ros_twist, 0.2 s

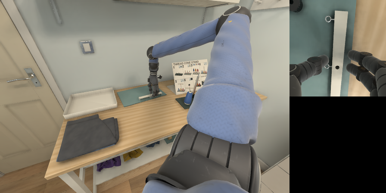R 557 -759 821, 0 0 -100, -89 46 0, 38, tips 0 -30 176, 15 30 178, -15 30 178. Base. Head -52 33. Camera 108 -78 1324, 52 -65 -55, -78 -62 0

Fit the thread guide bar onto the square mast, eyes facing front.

twist: {linear: {x: -0.001, y: -0.004, z: -0.039}, angular: {x: 0.00, y: 0.00, z: 0.00}}
gripper: {position: 0.034}
thumb: {thumb_x: 0.000, thumb_y: 0.009, thumb_z: 0.000}
index: {index_x: 0.000, index_y: -0.003, index_z: 0.000}
middle: {middle_x: 0.000, middle_y: -0.009, middle_z: 0.000}
cmd_vel: {linear: {x: 0.000, y: 0.000}, angular: {z: 0.00}}
head: {pan: 0.00, tilt: 0.00}
